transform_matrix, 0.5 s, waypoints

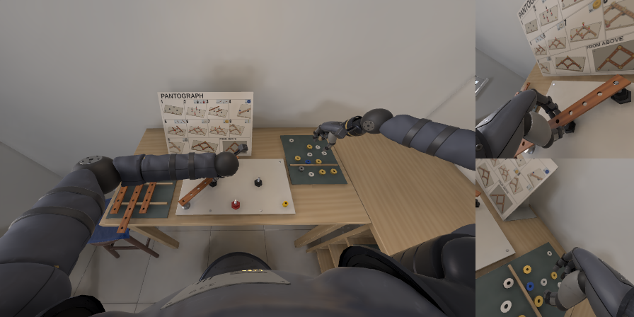R 524 -426 141, 0 0 -100, 96 26 0, 25, tips 15 19 124, 15 75 125, 7 43 74, -10 40 66, -21 39 59. L 471 46 77, -2 4 -100, -76 -65 -1, 20, tips 15 -29 124, 23 -64 126, 7 -64 125, -10 -43 56, -22 -41 51. Base. Head -9 53. Camera 124 -12 641, 60 -9 -80, -15 -99 0
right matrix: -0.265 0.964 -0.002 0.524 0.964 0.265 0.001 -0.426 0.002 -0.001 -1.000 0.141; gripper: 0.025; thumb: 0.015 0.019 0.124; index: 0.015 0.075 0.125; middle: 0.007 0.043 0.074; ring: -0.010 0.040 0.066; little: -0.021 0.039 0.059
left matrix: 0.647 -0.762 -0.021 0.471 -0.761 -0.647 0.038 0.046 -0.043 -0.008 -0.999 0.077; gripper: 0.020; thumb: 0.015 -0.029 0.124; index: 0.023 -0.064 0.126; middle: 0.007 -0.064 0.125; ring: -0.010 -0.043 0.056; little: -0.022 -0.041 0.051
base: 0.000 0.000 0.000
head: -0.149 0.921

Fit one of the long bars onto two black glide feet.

right matrix: -0.265 0.964 -0.001 0.524 0.964 0.265 0.001 -0.426 0.001 -0.001 -1.000 0.141; little: -0.022 0.039 0.059
left matrix: 0.592 -0.806 -0.019 0.470 -0.805 -0.592 0.032 0.048 -0.037 -0.004 -0.999 0.078; gripper: 0.005; thumb: 0.018 -0.053 0.116; index: 0.021 -0.050 0.121; middle: 0.006 -0.053 0.120; little: -0.021 -0.041 0.052
base: 0.000 0.000 0.001
